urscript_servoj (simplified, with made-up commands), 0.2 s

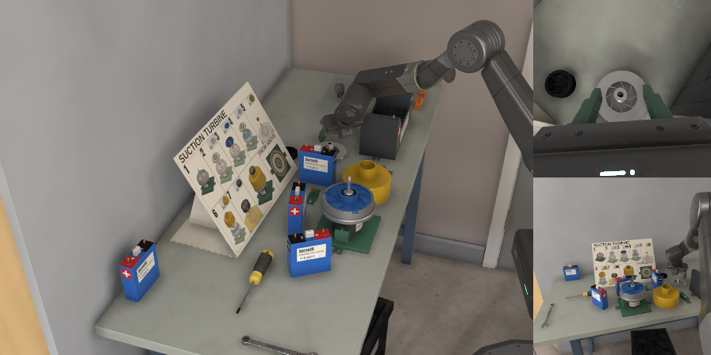R joints 38 57 59 150 -34 47, 647 -461 68, 26 -55 -79, -90 -43 0, 60. Torso joints 416. Camera 635 1287 1129, 10 -82 -57, -99 -10 -3
servoj([0.6602, 0.9888, 1.0234, 2.6235, -0.5854, 0.8237])
rq_move(117)
set_torso([0.416])

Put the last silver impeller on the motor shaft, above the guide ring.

servoj([0.6599, 0.9982, 1.0184, 2.6173, -0.5799, 0.8296])
